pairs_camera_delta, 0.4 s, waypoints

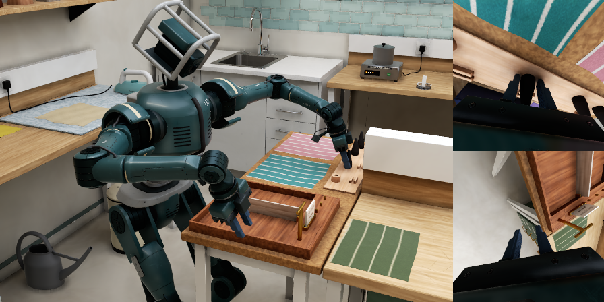R 42 190 1268, 34 74 58, 51 -67 55, 29. L 453 46 1913, 33 90 28, 18 -36 92, 34. Base. Camera 1642, 0 -93 -36

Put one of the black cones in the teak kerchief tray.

R: position x=+0 y=+0 z=+0 | L: position x=-1 y=-4 z=-3 grip=-34 | base forward=+0 left=+0 turn_left=+0.0
